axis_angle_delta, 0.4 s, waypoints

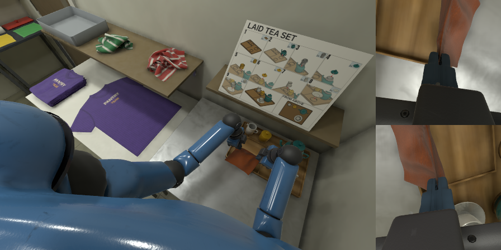R 478 -228 141, 28 13 -95, 93 -28 24, 2. L 506 -116 144, 5 -37 -93, -97 19 -13, 3. Base. Head 19 57. Camera 97 22 883, 51 18 -84, 32 -95 0

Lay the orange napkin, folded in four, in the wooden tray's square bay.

right position: 7.6 -1.8 -7.2; rotation: -0.28 -0.95 -0.16 3.3; gripper: 0.0
left position: 7.4 -1.6 -7.3; rotation: -0.22 -0.90 0.36 15.5; gripper: 0.0
base: 0.0 0.0 0.0
head: -0.1 0.0
